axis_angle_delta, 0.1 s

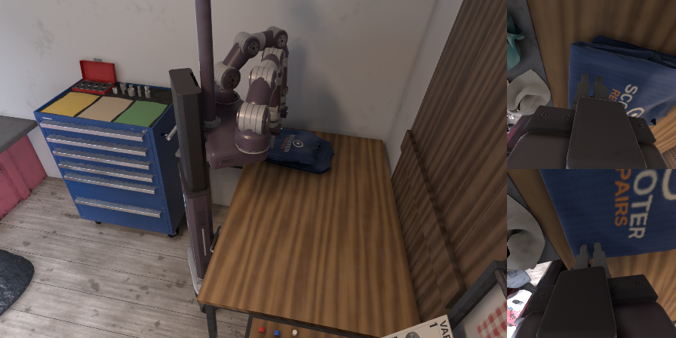R 278 138 903, 0 1 -100, 82 -57 0, 12. L 376 287 905, 0 -1 -100, 82 -58 0, 13. Base. Camera -278 -1122 1865, 27 72 -64, 95 -32 3

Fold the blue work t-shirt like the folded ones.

right position: 0.5 -1.3 1.5; rotation: -0.52 0.74 0.43 0.2; gripper: 1.9
left position: 0.2 -0.2 1.9; rotation: 0.77 0.64 0.00 0.5; gripper: 1.9
base: 0.0 0.0 0.0
